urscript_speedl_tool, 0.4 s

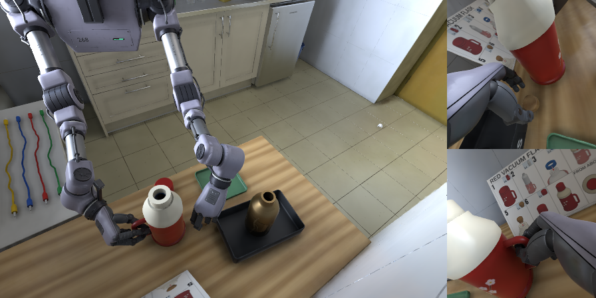R -186 688 288, 89 42 15, 16 0 -99, 0, tips 15 41 121, 21 50 125, 5 48 125, -12 41 60, -27 38 54. L -18 715 356, -3 100 2, 48 0 88, 54, tips 15 -12 124, 24 -81 126, 5 -81 125, -11 -40 66, -27 -38 60. Base. Camera 776, 5 74 67, 100 -7 0

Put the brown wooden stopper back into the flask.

speedl(in_tool([0.000, 0.000, 0.000, 0.00, 0.00, 0.00]), a=5) # right
rq_move(255) # right
set_thumb([0.000, 0.000, 0.000]) # right
set_index([0.000, 0.000, 0.000]) # right
set_middle([0.000, -0.008, -0.001]) # right
set_ring([0.000, 0.000, 0.000]) # right
set_little([0.000, 0.000, 0.000]) # right
speedl(in_tool([0.000, 0.000, 0.007, 0.00, 0.00, 0.00]), a=5) # left
rq_move(111) # left
set_thumb([0.000, 0.000, 0.000]) # left
set_index([0.000, 0.000, 0.000]) # left
set_middle([0.000, 0.000, 0.000]) # left
set_ring([0.000, 0.000, 0.000]) # left
set_little([0.000, 0.000, 0.000]) # left
set_base([0.000, 0.000, 0.000])
